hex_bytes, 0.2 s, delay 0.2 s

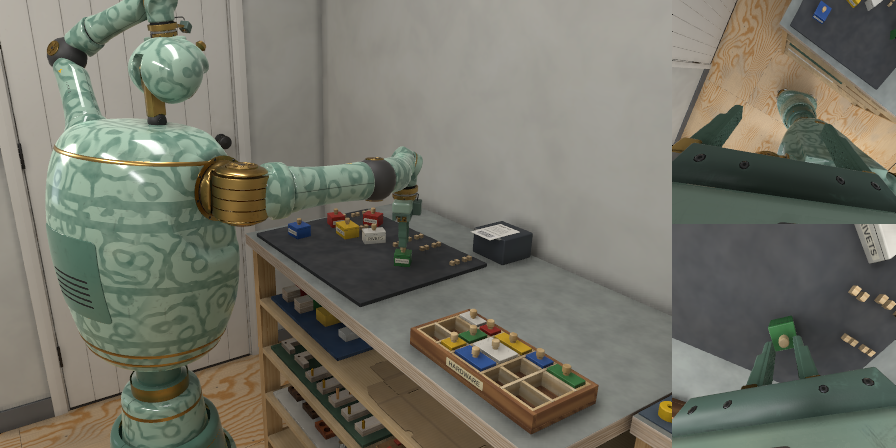R 175 599 1504, 1 100 -1, 24 1 97, 26. L -404 195 1528, 6 100 7, 78 0 -63, 110. Base. Camera 680, 0 34 94, 100 1 0

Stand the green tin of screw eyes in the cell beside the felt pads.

7FC7FD830800800800C28800800800800800800000800800800
